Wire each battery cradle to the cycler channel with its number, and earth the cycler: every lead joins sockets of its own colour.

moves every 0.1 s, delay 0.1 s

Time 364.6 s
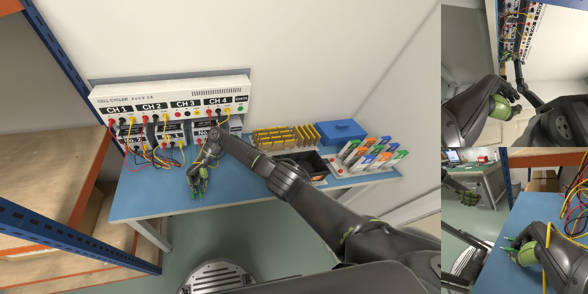C549 R478647325515576437401507486000t515537624i516557625m506544571r490540563l479540557e543598307 L444640235575434504492485401010t515466625i521441626m504441626r487440622l472438609e433609175 E491549

Ri501491497m500500497r500500497l500500498
R501498500
R502490501m500500497r500501497l500501498
R503480501500502500500
R507474503500515500500m500500497l500501498
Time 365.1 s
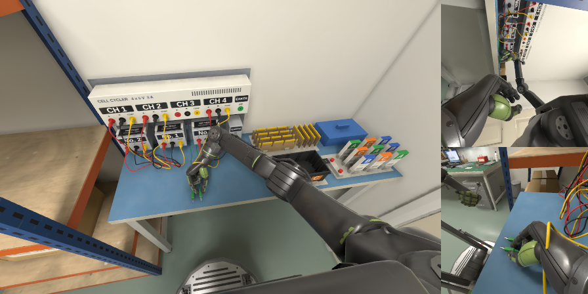C549 R478645326515576437401507486000t515537624i516558625m506544566r490541559l479540554e544598307 L444640235575434504492485401010t515466625i521441626m504441626r487440622l472438609e433609175 E491549

R513471504500529500500
R519473504500538501500t501510497i501490497m500501498r500501499l500501498e565517479
R521475504500542501500t502512496i502488496
R522478505500543501500t502514496i502486495
R522481506499543500500t502515495i503484494r499501499
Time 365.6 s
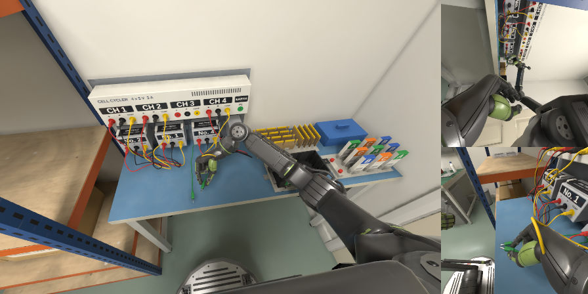C549 R483633328487577437405507529000t515537624i516558626m506545563r490542557l478542551e570604299 L444640235575434504492485401010t515466625i521441626m504441626r487440622l472438609e433609175 E491549

R522484508495542496500t502518494i503482493
R522486509490541493500t502520492i504480491
R523489512487541493500
R524492513485541494500
R524494515484540496500t504516494i497484493
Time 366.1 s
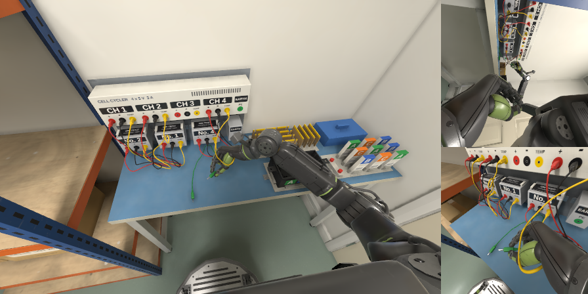C549 R495624334447575459460521589000t513538624i522556625m506545563r490543556l478542551e589606288 L444640236575434504492485401010t515466625i521441626m504441626r487440622l472438609e433609175 E491549

R523496515483540498500t507517494i496484493
R523498517483541501500t505507497i497493497
R523500517484541503500t505496503i497505503m500498511r500498510l501497509
R523501518485541506500m500498512
R521503519485541508500t506498503i499502502
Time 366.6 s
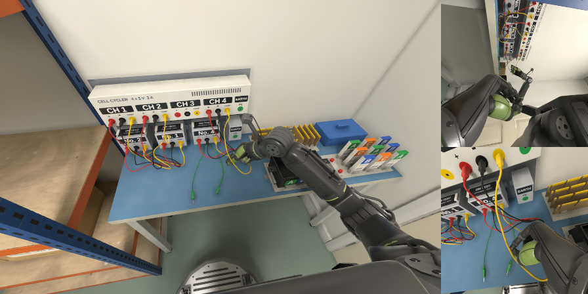C549 R507622343427566485528549582000t509544622i517550623m507544565r490542558l478541552e590608284 L444640235575434504492485401010t515466625i521441626m504441626r487440622l472438609e433609175 E491549

R518505521487540510500t504502501i500498500
R514506520489538510500t502504500i501496499
R508504513494524507500t502505500i501495499
Rt501503499i500497499m500500499
Rt501505498i500495498m500500497r500500498l500501498
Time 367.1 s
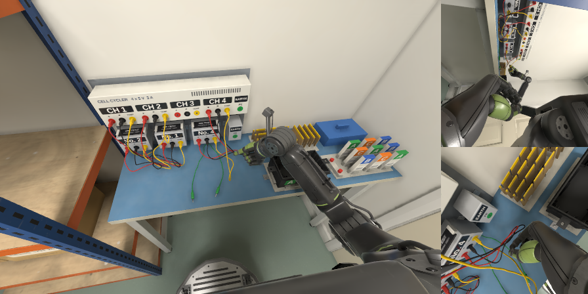C549 R515624354419554524559571540000t514542625i517553626m506543575r490541566l479539560e584614280 L444640235575434504492485401010t515466625i521441626m504441626r487440622l472438609e433609175 E491549

R500500500500500500500t502505498r500500497l501500497
Rt502506498i501494498m500500497
Rt503510497i502490497m500500497r500500497l500500498
Rt503517493i503483493m500500497r500500497l500501498
Rt504521491i504479491m500500497l500500498
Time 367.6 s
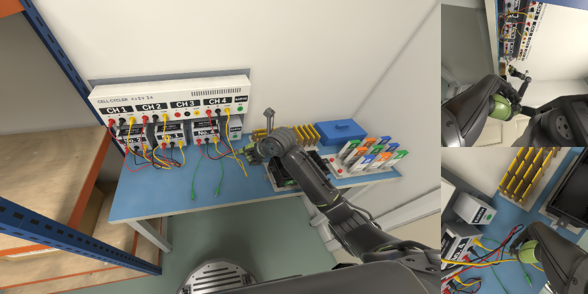C549 R516624354419554525559571539000t514542624i517553626m506544571r490541563l479539557e584614280 L444640235575434504492485401010t515466625i521441626m504441626r487440622l472438609e433609175 E491549

Rm500500497r500501497l501501498
Rt503513495i501486495m500500497l501501498
Rt503504498i501496498m500500497r500501497l500501498
Rt503502499i501497499m500500497l500501498
Rm500501500r500501500l500500499
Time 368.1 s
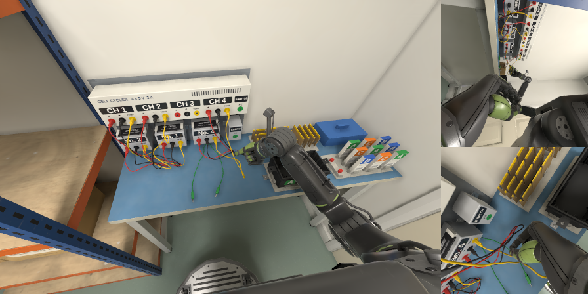C549 R515624354419554525559571539000t512543624i517552626m507544566r490542559l479541553e584614280 L444640236575434504492485401010t515466625i521441626m504441626r487440622l472438609e433609175 E491549

Ri501497499m500500502r500500501l500500501
Rt502504498r500500502
R498499498501497499500t502502499i501499500m500500502
R495499494502493497500t501495499i499505500m500500504r500500502l500500502
R490500489505483494500t501489500i499510500m500500506l501498505
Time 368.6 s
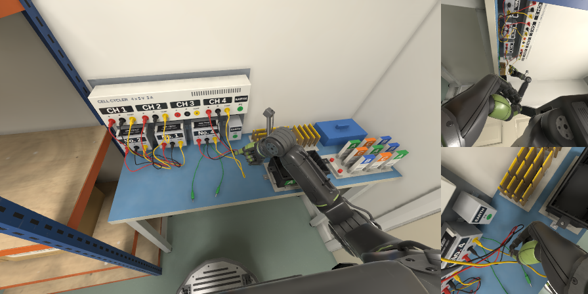C549 R515624354419554524559570540000t513542624i517553626m506544567r490542559l478541554e584614280 L444640235575434504492485401010t515466625i521441626m504441626r487440622l472438609e433609175 E491549

R486500486508472491500t501488500i499511500m500500506r500497504
R484501484512464490500t500492501i499508500r500498504
R484502483515461490500i499503500l500500502
R485504484516460492500r500500502
R485505485517460495500
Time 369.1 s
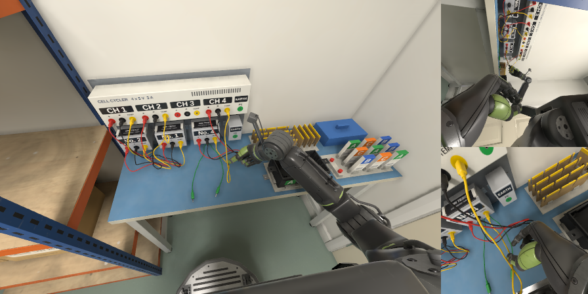C549 R509625346423564497542554572009t514530624i516564626m507544574r490539564l479539558e589610282 L444640235575434504492485401010t515466625i521441626m504441626r487440622l472438609e433609175 E491549

R486506486518460498500t500501500i499499500r500501501
R487507487518460501500i500499500
R489509489518460503500
R491511491517460506500
R491512493512459506500
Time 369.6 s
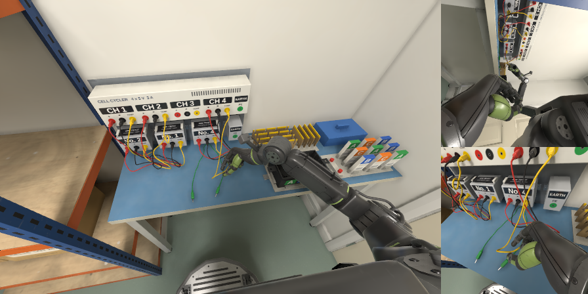C549 R501629337442575467473520594008t515531624i516563626m507544574r490540566l479539559e595605283 L444640236575434504492485401010t515466625i521441626m504441626r487440622l472438609e433609175 E491549

R491514495506457504500
R491514497502457502500
R492515498501458501500
R494515498500467501500
R497514498500481500500
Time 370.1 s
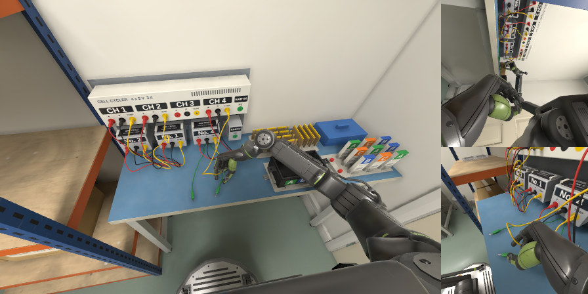C549 R498637333473576441413507550008t515531624i516563626m507544574r490540566l479539559e583603295 L444640235575434504492485401010t515466625i521441626m504441626r487440622l472438609e433609175 E491549

R500511498501492500500
R501505499501497500500
hold
hold
hold
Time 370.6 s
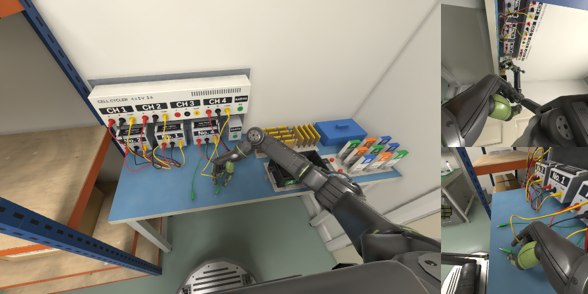C549 R498642332484576438406507532008t515531624i516563626m507544574r490540566l479539559e576603299 L444640235575434504492485401010t515466625i521441626m504441626r487440622l472438609e433609175 E491549

R497502495500501500500
R495505491500502500500
R496509492
R499511497
R500511499
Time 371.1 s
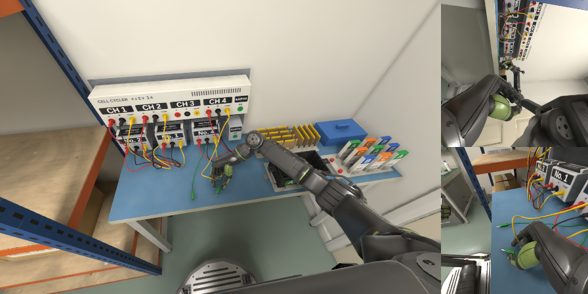C549 R496644330483577438406507534008t515531624i516563626m507544574r490540566l479539559e577604297 L444640235575434504492485401010t515466625i521441626m504441626r487440622l472438609e433609175 E491549

R500508500r500500501
R500504500
Ri499500500
R501502500
hold
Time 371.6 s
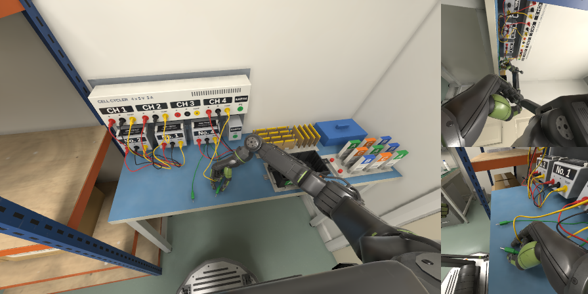C549 R496647330482576438406506534007t515531624i516562625m507544574r490540566l479539559e576605296 L444640235575434504492485401010t515466625i521441626m504441626r487440622l472438609e433609175 E491549

Ri499501500
R502501500i499502500
R502500500t501504500i500496500
hold
R501500500500500499500t500504500
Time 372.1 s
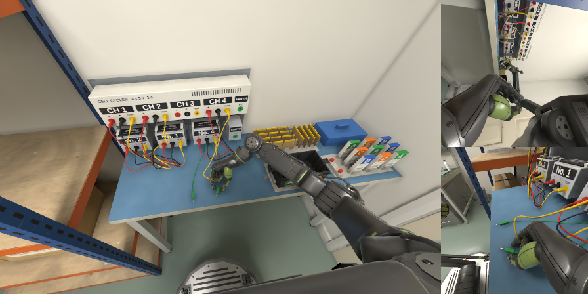C549 R496647330482576438406506534006t515532624i515562625m507544574r490540567l479539559e576605296 L444640236575434504492485401010t515466625i521441626m504441626r487440622l472438609e433609175 E491549

R501500500t500504500i501495500
Rt500502499i500496499r500500499
Rt501510497i502488496m500500498r500500498l500500498
Rt502518493i503481492m500500497r500500497l501500497
Rt501515495i502485494m500500497r500500497
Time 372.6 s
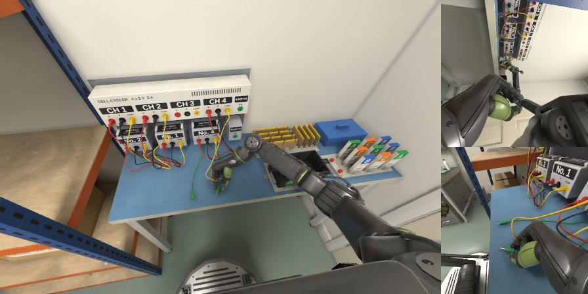C549 R496647330483577438406507534001t515535624i516557625m507544573r490540566l478539559e576605296 L444640235575434504492485401010t515466625i521441626m504441626r487440622l472438609e433609175 E491549

Rt501509498i502491497m500500497r500500497l501501497
Rm500500497r500500497
Rm500500497r500500497l500500498
Rm500500497r500500497l500500498
hold
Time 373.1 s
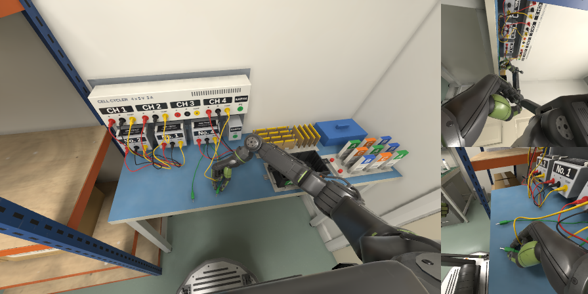C549 R496647330483577438406507534000t515535624i517556625m507544568r490540561l479540555e576605296 L444640235575434504492485401010t515466625i521441626m504441626r487440622l472438609e433609175 E491549

Rm500500497r500501497l500501498
hold
Rm500500497l500501498
Rm500501498r499501498
R499500499
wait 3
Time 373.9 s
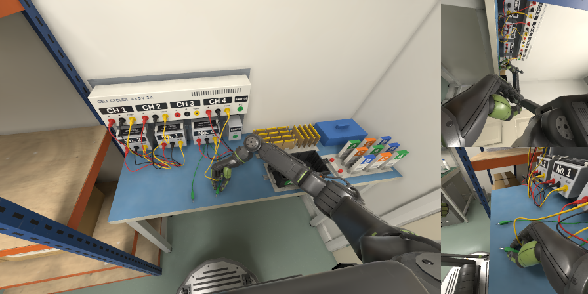C549 R496647329483577438406507534001t515535624i517556625m507545563r490542556l478541551e576605296 L444640235575434504492485401010t515466625i521441626m504441626r487440622l472438609e433609175 E491549

R501491500
R502481500500502500500m500500499r500501499l500501500
R505472502500514500500
R509469503500527500500
R513470503500536500500t501511497i501489497r500501500
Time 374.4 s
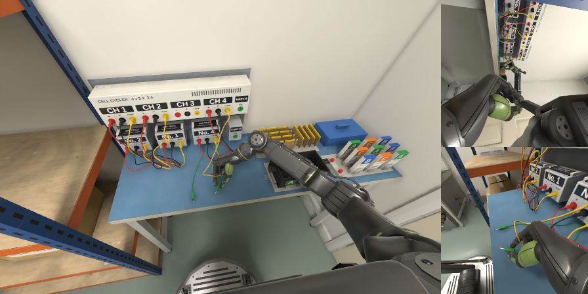C549 R497639330475577441412508547001t515535624i517556625m507545562r490543556l478542551e581604295 L444640235575434504492485401010t515466625i521441626m504441626r487440622l472438609e433609175 E491549

R514474503500540500500
R514477505498541500500i501489496
R514480507496541499500t501511497i502488496
R514484509491539497500t501513496i502486495
R514488511485539496500t502516495i503484494
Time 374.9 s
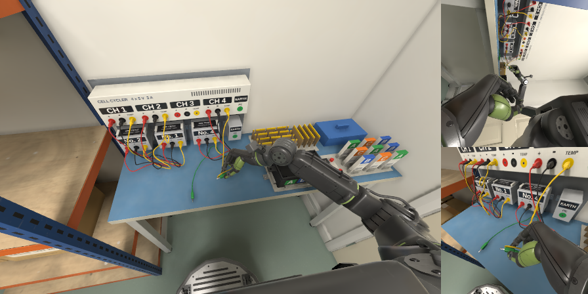C548 R503626334443576469465511593000t515535625i516557626m507545562r490543556l478542551e599602282 L444640236575434504492485401010t515466625i521441626m504441626r487440622l472438609e433609175 E491549

R515491514482539498500t502517494i503482493
R515494515481538500500t502519493i503480492
R515496516481538503500t503521492i503478490
R515498517482538505500
R514501519484537507500i504478491
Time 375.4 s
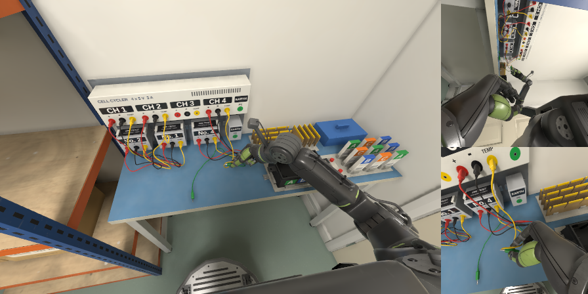C549 R511622342428569491530543585000t513536624i516556626m507545562r490543556l478542551e596605281 L444640236575434504492485401010t515466625i521441626m504441626r487440622l472438609e433609175 E491549

R513503520485537509500
R511505521486538512500t503518494i503481493
R509507522488538513500t503516494i502483493
R508509524490537515500t504519493i504481492
R506511527493536515500t504521493i504478491
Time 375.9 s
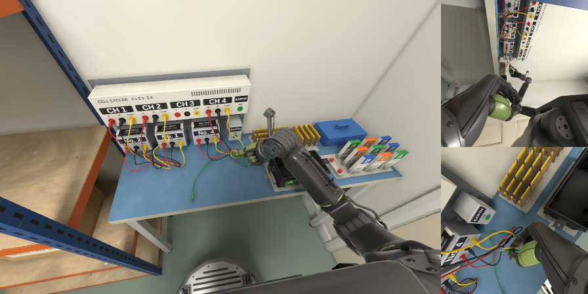C549 R517624354421554528561570536000t513536624i516556626m507545562r490543556l478542551e586613280 L444640236575434504492485401010t515466625i521441626m504441626r487440622l472438609e433609175 E491549

R503515534495529512500t504522492i503478490
R500516539498519509500e478503510
R499513534500510505500t505513495i501488494
R499510524t507514494i502487493
R499505512i502487494
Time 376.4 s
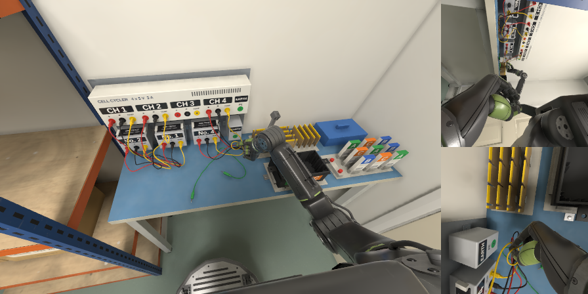C549 R519631371428544554556582508000t510543622i518547623m507545562r490543556l478542551e574617282 L444640235575434504492485401010t515466625i521441626m504441626r487440622l472438609e433609175 E491549

R500501504t507509497i501492497
Rt507504499i501497499
hold
hold
Rt506505499
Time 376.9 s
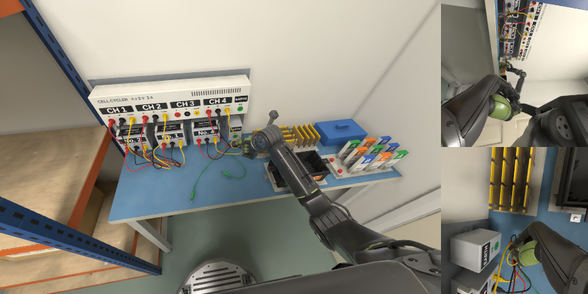C549 R518632374428544554556582508000t510542622i518549624m507545562r490543556l478542551e573616284 L444640236575434504492485401010t515466625i521441626m504441626r487440622l472438609e433609175 E491549

hold
R499498496500498497500t506503499i500498499m500500501r500500501l501499501
R496496488501496494500t505497501i499505501m500499505r500498503
R492494478503490486500t505491501i498511501m500500508r500499505l501497506
R488492468506482477500t505490502i498513502m499499510r500498508l500498504
R486492464510477471500t503491501i498511501l500499503e514493503
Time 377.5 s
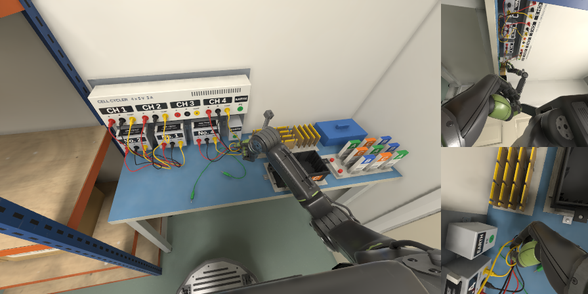C549 R517631369429550550564576514000t513539623i517553625m507544567r490542559l479540553e574616283 L444640235575434504492485401010t515466625i521441626m504441626r487440622l472438609e433609175 E491549

R486496464514475469500t501495501m500499504r500499504l500500502e515492503
R487501467517474469500t500498500i499502500r500500502e515494500
R488505471519474471500t499500500e516495497
R490512476518472479500i500499500r500500501l501500502e525492492
R493520480512467488500
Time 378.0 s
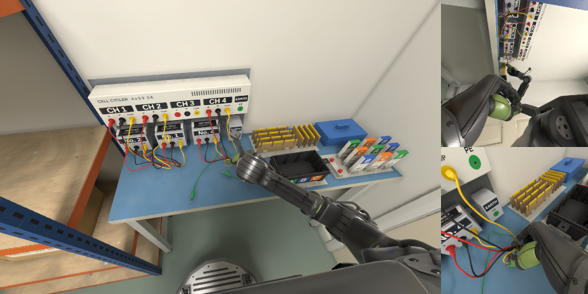C549 R510632349447575539573518566008t515531624i515563626m507543574r490541566l478539558e582613283 L444640236575434504492485401010t515466625i521441626m504441626r487440622l472438609e433609175 E491549

R497524486505472495500
R499523492501483499500l500500501
R500516497500492501500
R500510499
hold
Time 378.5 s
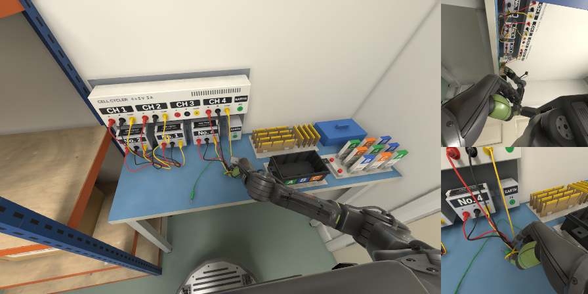C548 R508640344441576527547505588006t515533624i516563626m507543574r490540566l479539559e594608278 L444640236575434504492485401010t515466625i521441626m504441626r487440622l472438609e433609175 E491549

hold
R500506499i498499499
R497510501496504501500t501498501i498498499
R494515502495506501500t501497501
R495518501
R498520499t500496501
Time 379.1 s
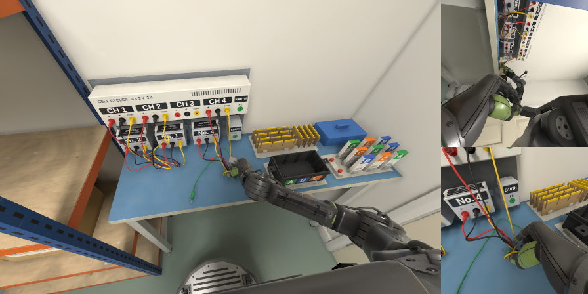C548 R507641345441576528549506587005t515533624i516563625m507543574r490540566l479539560e592610279 L444640236575434504492485401010t515466625i521441626m504441626r487440622l472438609e433609175 E491549

R501521497496502500500e498503498
R501520496t500496501i498498500
R501518496i497498500
Rt500495501
hold
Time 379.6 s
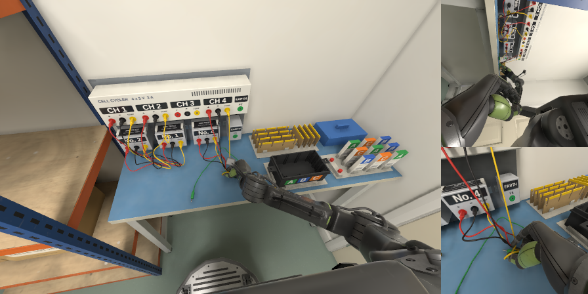C548 R506645347442576530551505586005t515533624i516563626m507543574r490540566l479539560e591611279 L444640236575434504492485401010t515466625i521441626m504441626r487440622l472438609e433609175 E491549

hold
R501510497t500493501i497499499
R501504499t500493501
R500504499t500496500i497498498
R500505498t500501499
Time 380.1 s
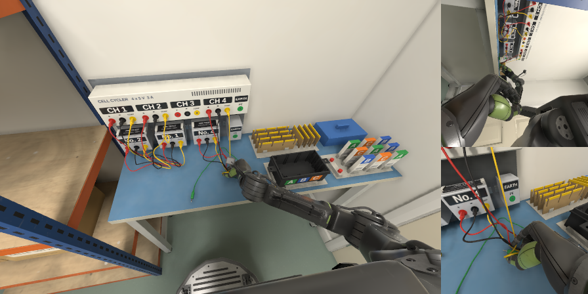C548 R506644347442576529551506586012t515527625i515565626m507543574r490540566l479539560e591611279 L444640236575434504492485401010t515466625i521441626m504441626r487440622l472438609e433609175 E491549

Rt500503500i497498499
Rt500503500
Rt500506499i500495499r500500499
Rt501513496i502488496m500500497r500500497l500500498
Rt501513496i502487496l501500497
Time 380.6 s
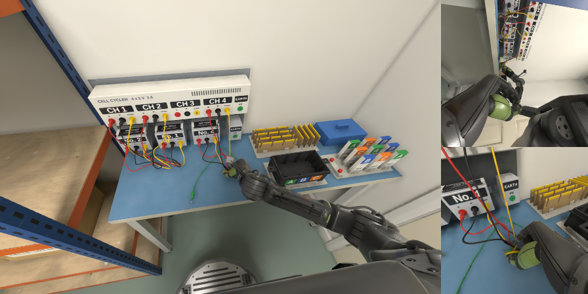C548 R506644346442577528551507586007t515531624i515563625m507543574r490540566l479539560e590611279 L444640236575434504492485401010t515466625i521441626m504441626r487440622l472438609e433609175 E491549

Rt501506498i501493498m500500497r500500497
R500504500t500500501i500499500m500500497r500500497l501501497
R500502500t499495502i499504502m500500497r500500497
R500497500t499492502i498506502m500500497r500501498
R502493498498500501500t500494502i499504502m499500500r500501500l500500501
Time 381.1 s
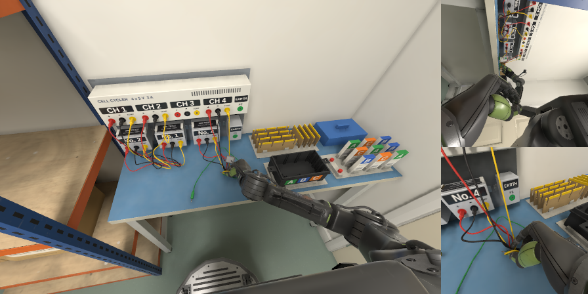C548 R506644346442577527551508586000t515538623i517558624m507544569r490540561l479540555e590611279 L444640236575434504492485401010t515466625i521441626m504441626r487440622l472438609e433609175 E491549

R505490496499498501500t500497501m500500502r500500502
R507492495499497501500m500500502
R506500497m500500502r500500502l500500502
R503506498500499500500t500499500i499501500m500500502r500500502
R501505500t500498500m500499503r500500502l500500502
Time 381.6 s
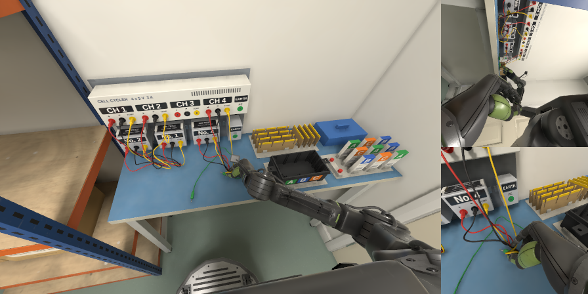C548 R508642344441577525548509587005t515533624i516561626m506543571r490541563l479540557e594609278 L444640236575434504492485401010t515466625i521441626m504441626r487440622l472438609e433609175 E491549

Rm500500502r500500502
Rm500500502
R500501500l500499501
R498502501i500499499
R493505502
R491507503
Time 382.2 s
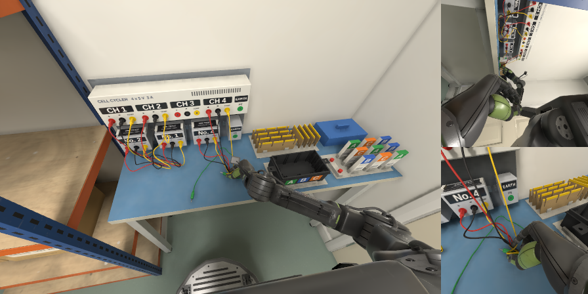C548 R508643344441577525548509587007t515531624i515563626m507543574r490541565l478539559e594609278 L444640236575434504492485401010t515466625i521441626m504441626r487440622l472438609e433609175 E491549

R494510502499499500500e496501502
R498513500t500502499i500498499e499500500
R501513500499500500500t501508498i501493498m500500498r500500499l501500499
R501513498t501513496i501488496m500500497r500500497l501500497
Rt502517494i502484494m500500497
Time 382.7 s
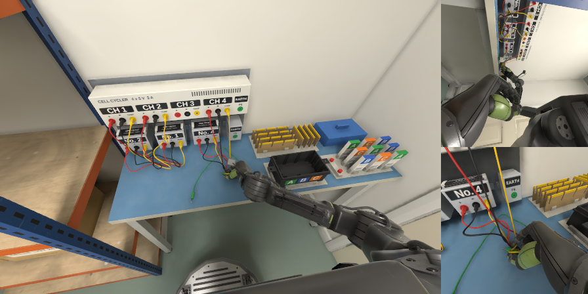C548 R506646345440576525547508588005t515532624i516562625m507543574r490541565l478539559e592610278 L444640236575434504492485401010t515466625i521441626m504441626r487440622l472438609e433609175 E491549

R500510497t501510497i501489497m500500497r500500497l501500497
Rt500503499i500496499m500500497r500500497l500500498
Rt498498501i499499500m500500497l500501498
Rt498499500i499497499
R500508498t498499501i499497500m500500497r499501498l500501498
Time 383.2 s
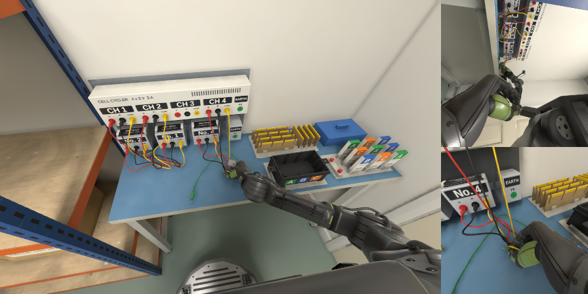C548 R506647345440576525547508588000t518541622i517558624m507543569r490541561l479539555e592610278 L444640236575434504492485401010t515466625i521441626m504441626r487440622l472438609e433609175 E491549

R500506498t498498501i499498500m500501498
R500505498t498504499i500493498l500501499
Rt499506498i501491497r500501499
Rt499508498i501490497
Rt499508497i501489496m500500499
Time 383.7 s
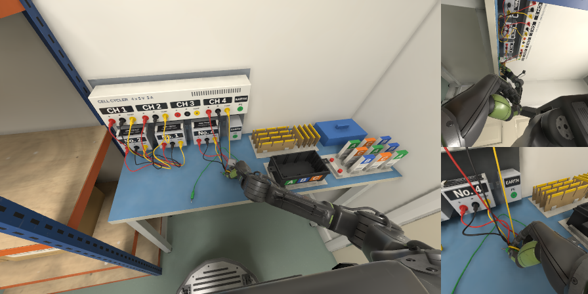C548 R506646345440576525547508588000t518540622i517557624m507544566r490541559l478541553e592610278 L444640236575434504492485401010t515466625i521441626m504441626r487440622l472438609e433609175 E491549

Rt499509497i501488496l500500499
Rt499510496i501486495r500500499
Rt500511496i502485494m500500499r500501498
Rt500511496i502486495r500501499
R500505498t499504498i501493497m500500502r500500502l501500502
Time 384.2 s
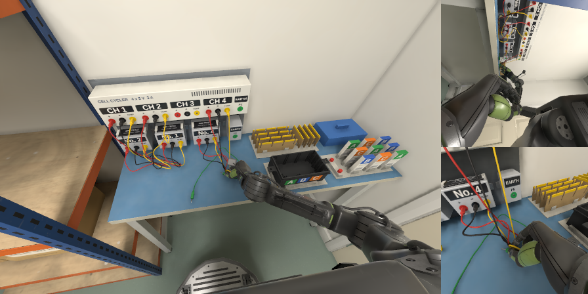C548 R506646345440576525547508588000t517541622i517556624m507544565r490542558l478541552e592610278 L444640236575434504492485401010t515466625i521441626m504441626r487440622l472438609e433609175 E491549

R500503498t498494501i499503500m500500505r500499504l501499505
R500502499t497489502i498507501m499500509r500498507l500499504
Rt497488502i498508501m499500508
Rt498489502i498506501m500500507r500499504l500500502
Rt499495501i498504501m500500504
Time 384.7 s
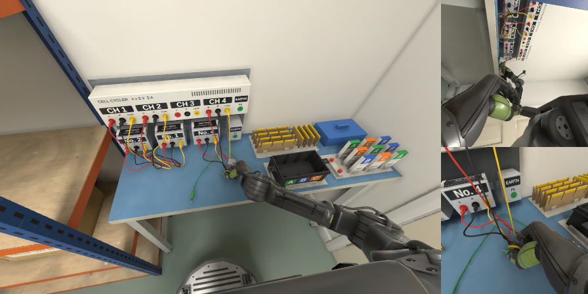C548 R506646345440577524547509588003t516535623i516562625m506544571r490541563l478540556e592610278 L444640236575434504492485401010t515466625i521441626m504441626r487440622l472438609e433609175 E491549

Rt500500501r500500502
Rt500502500i498502500l500500501
Ri498501500
R501503500
Rl501499501
R501499500i498500500m500500499
